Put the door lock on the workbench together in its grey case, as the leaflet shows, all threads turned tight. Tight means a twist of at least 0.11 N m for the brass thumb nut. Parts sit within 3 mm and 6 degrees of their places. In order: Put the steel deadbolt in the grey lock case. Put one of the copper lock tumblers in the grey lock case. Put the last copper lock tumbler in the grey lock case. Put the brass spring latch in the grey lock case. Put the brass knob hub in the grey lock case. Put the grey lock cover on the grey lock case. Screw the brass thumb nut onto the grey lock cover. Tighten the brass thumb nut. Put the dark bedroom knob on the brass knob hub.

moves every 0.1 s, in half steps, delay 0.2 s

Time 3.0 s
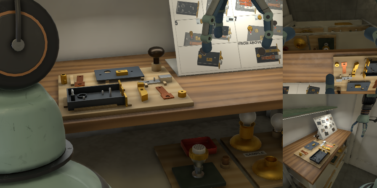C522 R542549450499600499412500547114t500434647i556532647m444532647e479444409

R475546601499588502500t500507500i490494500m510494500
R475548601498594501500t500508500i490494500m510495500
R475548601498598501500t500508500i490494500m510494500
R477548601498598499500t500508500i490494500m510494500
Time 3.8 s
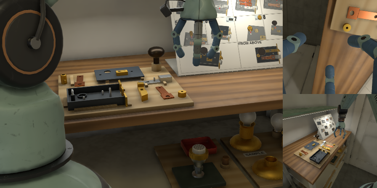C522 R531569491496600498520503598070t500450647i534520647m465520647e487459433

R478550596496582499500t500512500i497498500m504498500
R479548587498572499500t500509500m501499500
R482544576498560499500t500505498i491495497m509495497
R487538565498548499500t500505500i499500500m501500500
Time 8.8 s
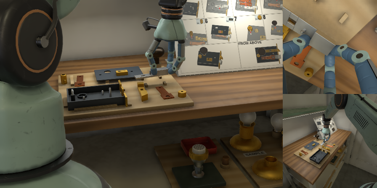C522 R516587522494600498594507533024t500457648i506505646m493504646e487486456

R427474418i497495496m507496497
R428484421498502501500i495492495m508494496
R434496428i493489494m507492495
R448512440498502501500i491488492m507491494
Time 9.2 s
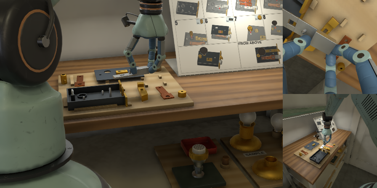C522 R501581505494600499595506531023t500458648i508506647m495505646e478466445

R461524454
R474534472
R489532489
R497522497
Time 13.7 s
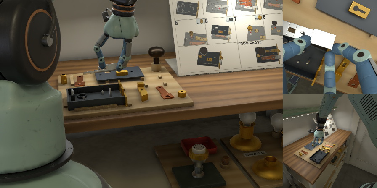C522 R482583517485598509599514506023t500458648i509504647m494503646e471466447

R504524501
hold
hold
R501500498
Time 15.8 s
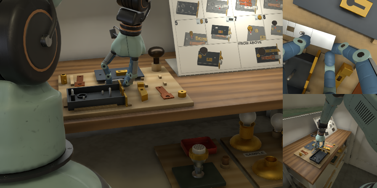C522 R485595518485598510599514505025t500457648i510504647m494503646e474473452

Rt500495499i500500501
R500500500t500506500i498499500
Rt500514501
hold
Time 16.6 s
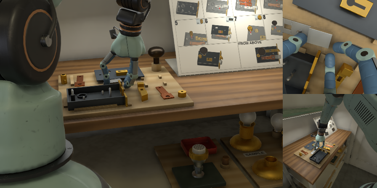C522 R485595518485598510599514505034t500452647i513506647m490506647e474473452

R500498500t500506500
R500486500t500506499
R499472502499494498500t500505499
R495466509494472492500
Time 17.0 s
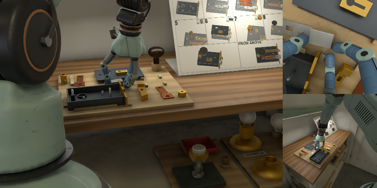C522 R485595518485598510599514505032t500454647i513506647m490506647e474473452

R491470518489450487500i500501500
R490488522487448488500t500501500
R492504521490460491500
R497506512495480497500
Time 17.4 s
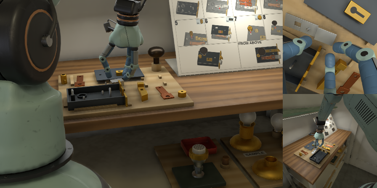C522 R484589520489599504597510524029t500459646i513507647m490506647e472472452

R499502504498494499500
R500500500
hold
Rt500491500i497499499
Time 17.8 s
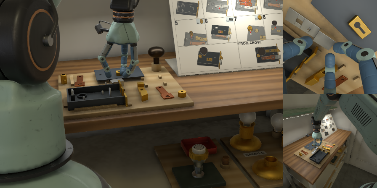C522 R484589522493600497591508541029t500460646i513507647m490506647e471476456

Rt500490500
hold
hold
Ri499499500
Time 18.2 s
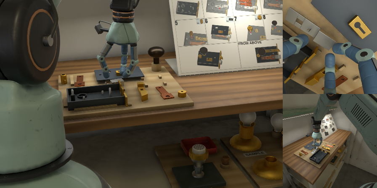C522 R484589522493600497591508541032t500452646i511507646m490506647e471476456

hold
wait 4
R504510501501496498500
R510518503501494498500
R508522502500496500500
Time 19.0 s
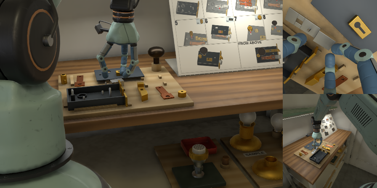C522 R484589522493600497591507541033t500450646i510506646m490506647e471476456

R504520501
R500518500
R500514500
hold
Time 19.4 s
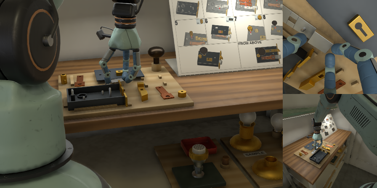C522 R485594522494600497590507543033t500450646i510506646m490506647e471479457

hold
hold
Rt500515501i495497499m505497499
hold
Rt500515500
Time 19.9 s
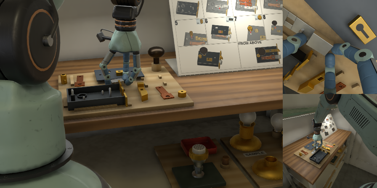C522 R485595522494600497590507543033t500450646i510506646m490506647e472480458

Rt500518498i495495498m503497498
Rt500520496i493492496m504495497
Rt500522494i491488494m506491495
Rt500523493i492485492m507488493
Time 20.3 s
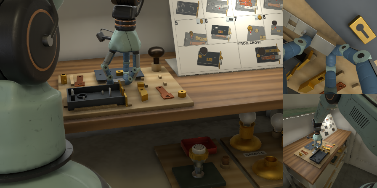C522 R485595522494600497590507543024t500460648i507508647m493507647e472480458

Rt500523493i493483492m508484492
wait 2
R500488500
R500472500
R501454498500502500500
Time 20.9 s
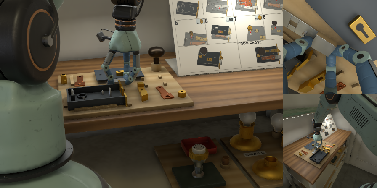C522 R485595522494600497590507543023t500461648i507507647m493506647e472480458

R500444492500504500500
R502434478500506500500
R505432460499508502500
R508452434499510502500
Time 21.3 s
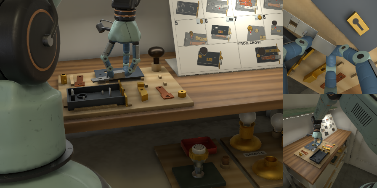C522 R485585521494600497591507541023t500461648i507507647m493506647e471472452

R509476413499510502500
R509504413499510502500
R508522425499510502500
R508532440500508500500
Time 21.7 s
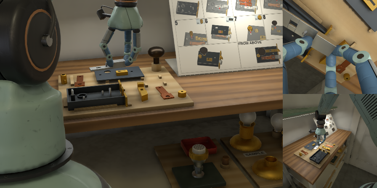C522 R487577506493600498593508535023t500461648i507507647m493506647e470460441

R506534454500504500500
R503536472
R502532486499502502500
R501518496
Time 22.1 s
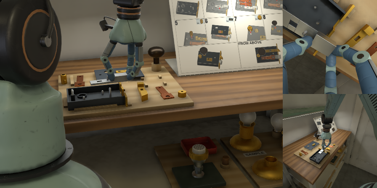C522 R488583495492600499595508531023t500461648i507507647m493506647e471458439

hold
hold
R502502499500504500500
R505504497500508500500
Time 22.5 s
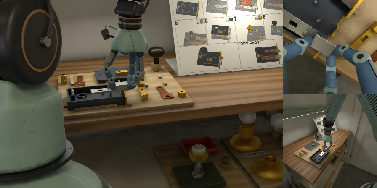C522 R488587493492600499595508530023t500461648i507507647m493506647e473460440

R504506499
R502504501
R499502502
hold
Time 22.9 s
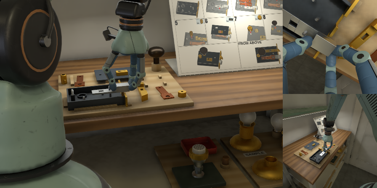C522 R489588493492600500596508526023t500461648i507507647m493506647e473460441

R501500498
R501500496
R501500498
R500500500
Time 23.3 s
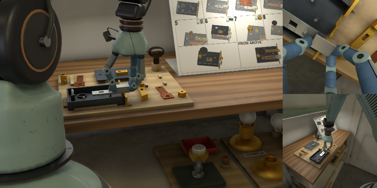C522 R489589493492600500596508526023t500461648i507507647m493506647e473460441

hold
R500500500
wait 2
R500506500
R500512500
R500516500502502501500
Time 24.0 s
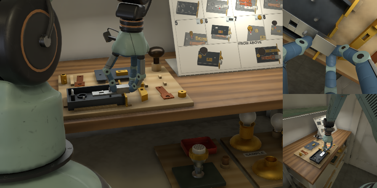C522 R489589493492600500596508526023t500461648i507507647m493506647e473461441

R500514500
R500512500
R500510500
R500508500
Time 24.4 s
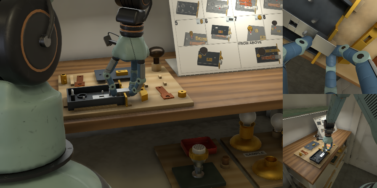C522 R489592493492600500596508525023t500461648i507507647m493506647e474462442

R500504500
hold
hold
Rt500490500i506503500m494503500
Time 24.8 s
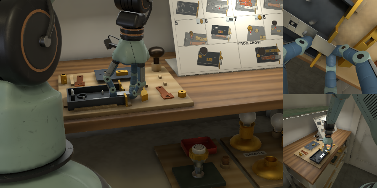C522 R489594493492600500596508526023t500460648i507507647m493506646e474463443

Rt500485499
Rt500484499i506504500
R500500500t500491499i506504500m493504500
Rt500501500i501501500m497502500
Rt500511500m499501500
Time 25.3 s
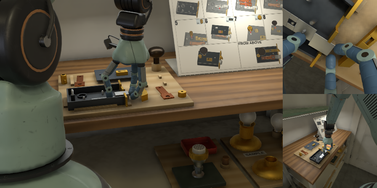C522 R489594493491600500596508526040t500446647i512510647m488509646e474463443

Rt500514501i498499501
Rt500516500
Rt500505500i500499500m500499500
Rt500501499
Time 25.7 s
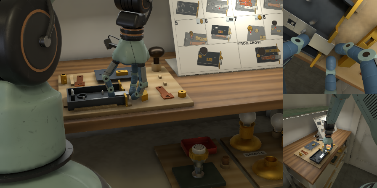C522 R489594493491600500596508526036t500456648i513510647m486510646e474463443

Rt500495499i501498499
Rt500492499i501497499
R500498500t500507499i507501499m494502500
R500480500t500512500
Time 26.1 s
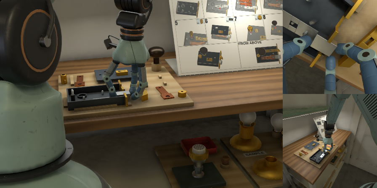C522 R489594493491600500596508526036t500456647i513510647m486509646e474463443

R501460502501500498500t500512500
R509446506t500501499i493495498m507496498
R521442514499498498500t500501499i493496497m508496497
R546460529499498496500t500505500i502501500m499501500
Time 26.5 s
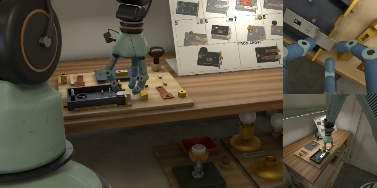C522 R490588493492600501596507526036t500466647i519511646m481511646e473461441

R569484545500500494500t500511501i506503502
R572508546500500494500t500510500
R567522543500498494500t500505498i494496497m506496497
R553530535500498494500t500512494i481489489m518489490
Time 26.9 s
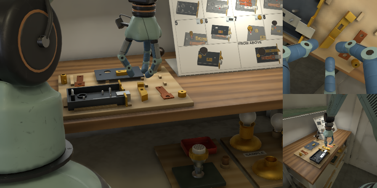C522 R501581500496600500596504526030t500472647i518510646m483510646e475460440

R543530526502500494500t500502500i497499499m502499500
R530530518t500508498i494497497m505497497
R518528511t500496504i513508506m488507506
R507518506501500498500i510506504
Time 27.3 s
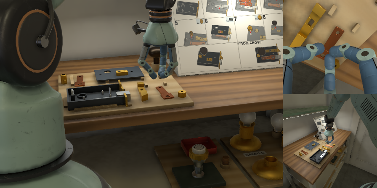C522 R512587507499600500596501527011t500480644i509505642m491505642e481469447

R501506502
hold
hold
R499510498
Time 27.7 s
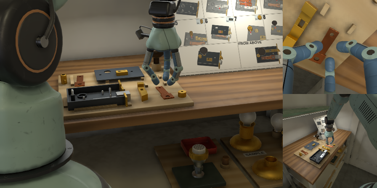C522 R513591509500600500596500527028t500478647i519511646m481511646e483473449

R499518498
R499522498500502500500
R498518499
R500514500500500500500
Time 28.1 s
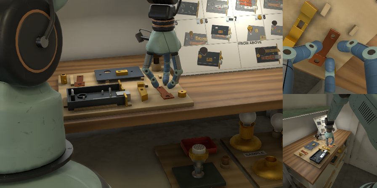C522 R513594508500600500596500526029t500477647i519511646m481511646e483474450

R500510500
R500506500
hold
hold
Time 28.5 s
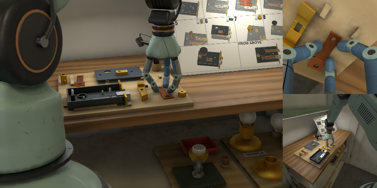C522 R513596508500600500596500526029t500478647i520511646m481511646e484475450

Rt500505500i496498500m504498500
hold
Rt500506500
Rt500501500i496498500m504497500
Ri496497500m504497500
Rm504497500
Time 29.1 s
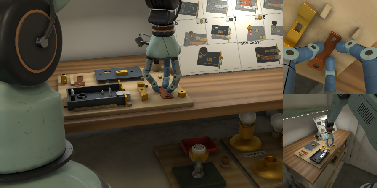C522 R513596508500600500596500526022t500481647i516510647m484510647e484475450

R500504500i496497500m505496500
Ri496497500m505496500
Ri495496499m505496499
Rt500501499i495496499m506496499
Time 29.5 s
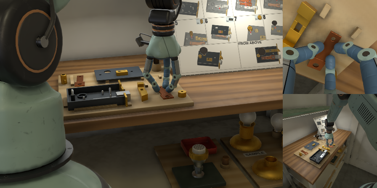C522 R513596508500600500596500526018t500480647i513509647m487509647e484475450

Ri497498500m506495499
Ri500499500
Ri499498499m502497498
Rt500511496i488493493m512492492
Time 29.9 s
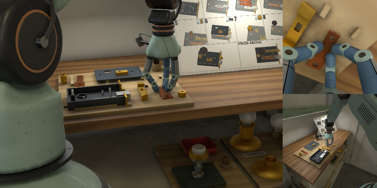C522 R513596508500600500596500526012t500479647i509506647m492506648e484475450

Rt500519491i478487484m521486483
Rt500524487i473483477m527482476
Rm526483477
Ri475484478
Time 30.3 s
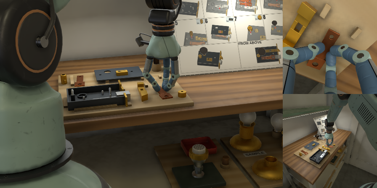C522 R513596508500600500596500526006t500482646i506505646m495505646e484475450

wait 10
R500490500
R496476499500496500500
R481464495500484500500
R462458488500470500500
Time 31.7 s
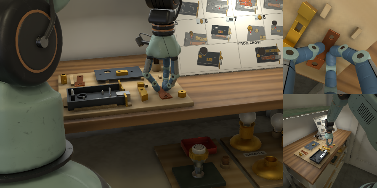C522 R513594508500600500596500527006t500482646i506505645m495505646e483474450

R443458481500452500500
R428462476500438500500
R412466474499422502500
R403470470499412502500
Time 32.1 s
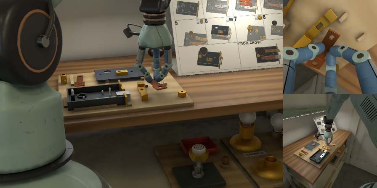C522 R504586505500600501585500552006t500482646i506505645m495505646e476465444

R401476469499410502500
R403482470499410502500
R410492472499422502500
R421502477499436502500
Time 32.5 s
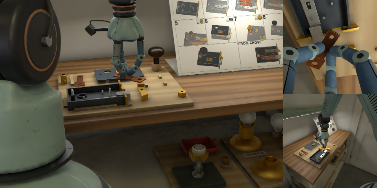C522 R485580499499600501544499590006t500482646i506505645m495505646e468457439

R437514481499448502500
R450524485500460500500
R470530490500476500500
R486532496499486502500
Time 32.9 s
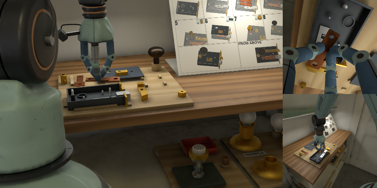C522 R468581494499600501495499600006t500482646i506505645m495505646e461454436

R496520499499492502500
R500506500500498500500
hold
hold
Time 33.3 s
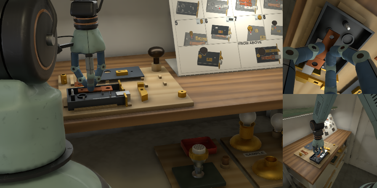C522 R464587492498600500481500598006t500482646i506505645m495505646e459456439

R502506499499500498500
R505512497499500496500
R503514497499500496500
R501512498
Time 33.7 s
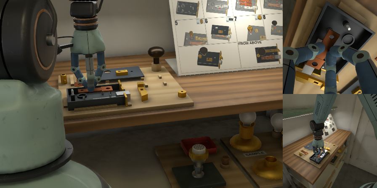C522 R464587492499600500481500598006t500482646i506505645m495505646e459456439

R500508500
R500506500
R500506500
R500506500
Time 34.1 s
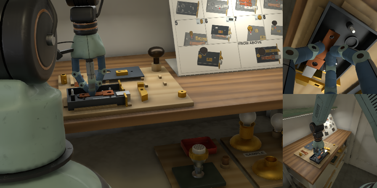C522 R465590492501600500481501598006t500482646i506505645m495505646e459457441

hold
hold
hold
R500504500
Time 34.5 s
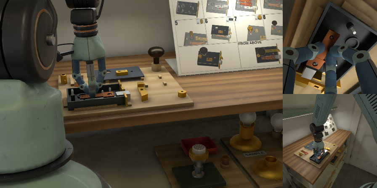C522 R465591492501600500481501598006t500482646i506505645m495505646e459458441

R500508500
R500510500
R500508500
R500506500
hold
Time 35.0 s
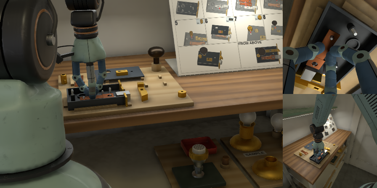C522 R465593492501600500481501598006t500482646i506505645m495505646e459459443

hold
R501500498
hold
R500500500
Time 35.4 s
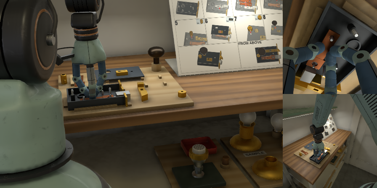C522 R465593492501600500481501598006t500482646i506505645m495505646e459459443

Ri476484479m525483478
Rt500517491i483489486m517488485
Rt500506497i499498496m500497496
Rt500498501i511505501m488505501
Rt500497501i512505502m487505502
Rt500496501i511505503m488505502
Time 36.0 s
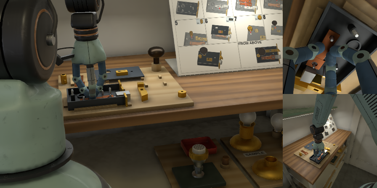C522 R465593492501600500481501598006t500482646i506505645m495505645e459459443

Rm494503501
hold
Rt500497501i501500500
hold
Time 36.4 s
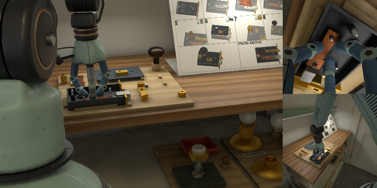C522 R465593492501600500481501598024t500480646i517510647m482510646e459459443

hold
R499480502t500488500i508505500m492504500
R498460508502506499500t500487500
R492456531508520494500t500492500i507504500m493504500
R484464560515536492500t500499500
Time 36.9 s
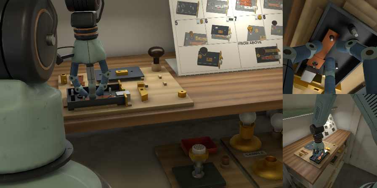C522 R465592492501600499481501598030t500476647i519511647m481511647e459458442

R478480583522554489500t500503500
R475492595528566489500
R473502594531566492500
R475508586533558494500
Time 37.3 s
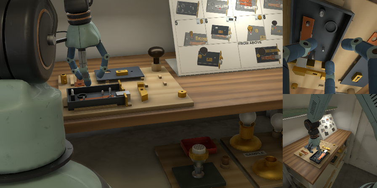C522 R462584504508599508507491599045t500468647i526515647m474515647e456457441

R478514575530548498500
R483516562523538498500
R488522544516526500500
R492524529512516501500
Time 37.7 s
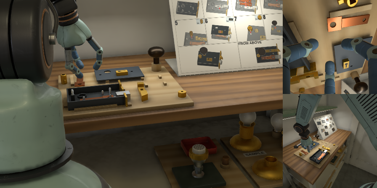C522 R457585523520595524547470583044t500470647i526515647m474515647e450463447

R496516514506508500500
hold
hold
hold
